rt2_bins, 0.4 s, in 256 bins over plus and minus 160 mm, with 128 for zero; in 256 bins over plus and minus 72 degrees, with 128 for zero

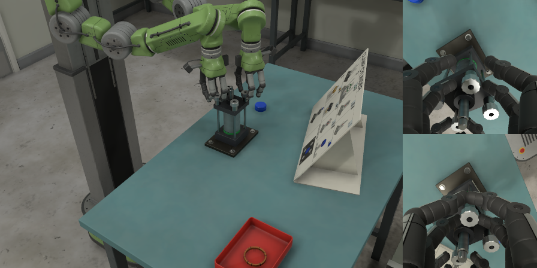R 531 -41 187, 0 0 -100, -85 52 0, 0, tips 19 -7 142, 18 2 140, -18 17 146, -18 -18 146. L 611 50 187, 0 0 -100, 84 -54 0, 34, tips 18 25 147, 18 -25 147, -18 -26 147, -18 25 147. Base. Camera 1223 -985 935, -49 62 -61, 81 59 -5

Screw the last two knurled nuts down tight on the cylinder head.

0 128 128 128 128 128 122 255 128 128 128 128 128 128 128 128 128 128 128 128 129 128 128 128 128 122 186 128 128 128 128 128 128 128 128 128 128 128 128 128 128 128
